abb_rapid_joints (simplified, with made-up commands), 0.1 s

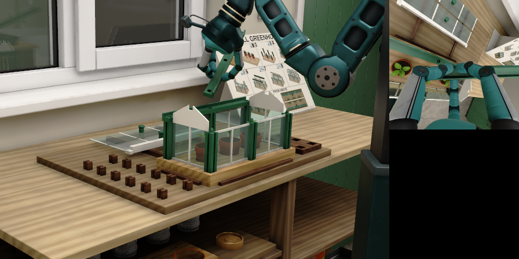R joints -68 21 122 14 -111 109, 283 402 1136, 53 15 -84, 66 -69 29, 17, tips 0 -11 149, 11 6 149, -24 14 153. Torso joints 832. Base. Camera -1211 400 1380, 97 3 -25, 4 -100 3
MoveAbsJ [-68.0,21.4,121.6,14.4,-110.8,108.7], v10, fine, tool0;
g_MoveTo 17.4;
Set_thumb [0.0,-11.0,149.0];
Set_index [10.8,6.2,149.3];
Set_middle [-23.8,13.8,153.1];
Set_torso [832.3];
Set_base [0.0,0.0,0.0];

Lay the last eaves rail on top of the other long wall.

MoveAbsJ [-69.8,20.7,123.2,17.2,-111.0,124.3], v300, fine, tool0;
g_MoveTo 2.6;
Set_thumb [0.0,-6.7,146.8];
Set_index [1.9,1.3,143.8];
Set_middle [-2.5,1.5,143.4];
Set_base [-0.1,0.0,0.0];
